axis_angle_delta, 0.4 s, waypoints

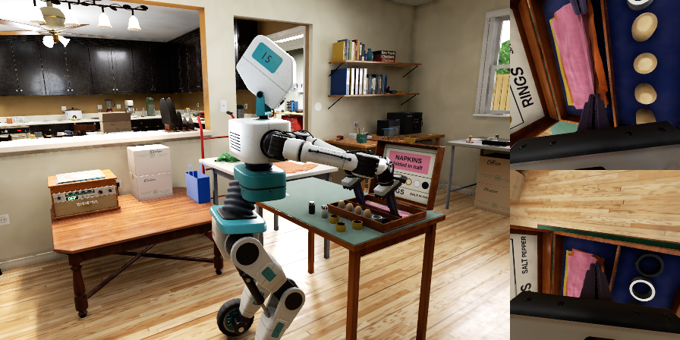R 619 -215 41, 40 10 -91, -89 -20 -41, 2. L 577 -31 41, 40 9 -91, -89 -20 -41, 2. Base. Camera -454 -1431 578, 31 93 -21, 95 -32 -2

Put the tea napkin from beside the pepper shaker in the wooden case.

right position: -0.9 -0.2 0.9; rotation: -0.26 0.97 0.00 10.6; gripper: 0.3
left position: -0.9 -0.1 0.8; rotation: -0.20 0.98 0.00 10.9; gripper: 0.3
base: 0.0 0.0 0.0
